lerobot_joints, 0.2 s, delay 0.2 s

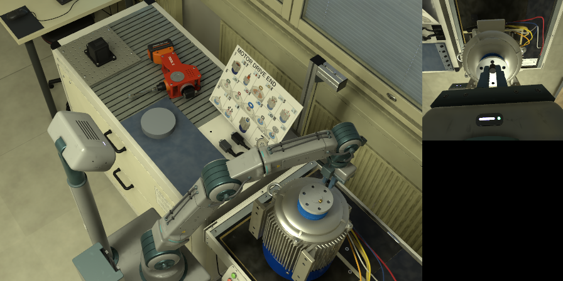R joints 24 24 -1 58 0 98 -27, 543 -221 461, 0 0 -100, 3 -100 0, 14. Torso joints 596. Base. Camera -273 -620 1798, 38 45 -81, 78 -63 2
{"j1.pos": 24.0, "j2.pos": 24.0, "j3.pos": -0.9, "j4.pos": 58.0, "j5.pos": 0.2, "j6.pos": 97.9, "j7.pos": -26.7, "grip.pos": 13, "t1.pos": 596.2, "forward.pos": 0.0, "left.pos": 0.0, "turn_left.pos": 0.0}

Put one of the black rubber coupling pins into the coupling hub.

{"j1.pos": 24.0, "j2.pos": 23.8, "j3.pos": -0.9, "j4.pos": 58.7, "j5.pos": 0.2, "j6.pos": 97.2, "j7.pos": -26.6, "grip.pos": 0, "t1.pos": 596.2, "forward.pos": -0.1, "left.pos": 0.0, "turn_left.pos": 0.0}
